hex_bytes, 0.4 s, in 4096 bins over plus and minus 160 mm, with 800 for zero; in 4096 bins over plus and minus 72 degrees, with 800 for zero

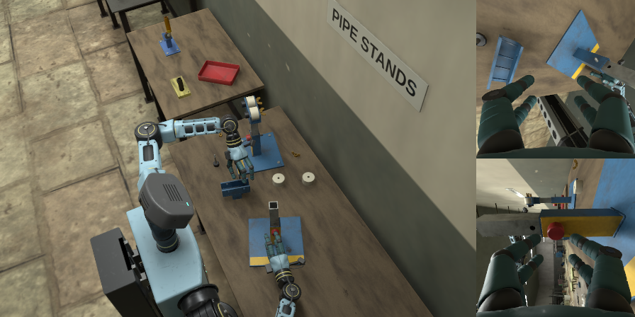R 0 1492 826, -24 1 97, 0 100 -1, 41, tips 18 -29 131, 19 28 131, -19 29 131, -19 -28 131. L -101 1415 1072, 16 86 -49, 56 -49 -67, 62, tips 18 39 131, 19 -39 131, -19 -39 131, -19 39 131. Base. Camera 2375, -6 77 63, 100 8 0

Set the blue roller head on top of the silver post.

7F68077C7800800800A1D80080080080080080080080080080080080074A52B8829DC902A08713800800800800800800800800800800800800800800800
